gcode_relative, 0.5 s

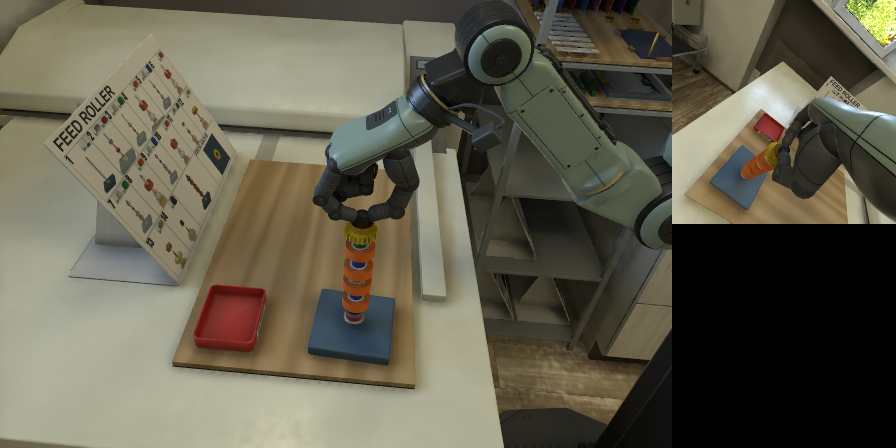R 581 -4 227, 0 0 -100, 100 -9 0, 4, tips 22 40 127, 25 71 130, 8 54 76, -14 51 68. Base. Camera 660 531 663, -7 -77 -64, -100 6 3

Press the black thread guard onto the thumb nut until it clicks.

G91 G1 X-10.7 Y-19.6 Z52.2 A0.0 B0.0 C0.0 S15.9
M100 (thumb) 0.2 -9.0 0.9
M100 (index) -1.6 9.8 0.2
M100 (middle) 0.2 -0.7 7.0
M100 (ring) 0.0 -0.7 5.1
